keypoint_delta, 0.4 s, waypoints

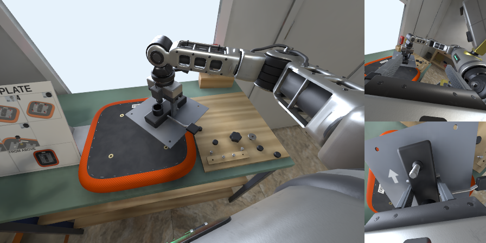R -56 373 373, 0 100 0, 78 0 -62, 56. L -346 97 42, 83 7 55, 55 -18 -82, 110. Base. Head -21 50. Camera 513, 0 77 64, 100 0 0

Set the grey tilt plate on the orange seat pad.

R427510472493500461504500535 L500500498500500501500500501 B500500500
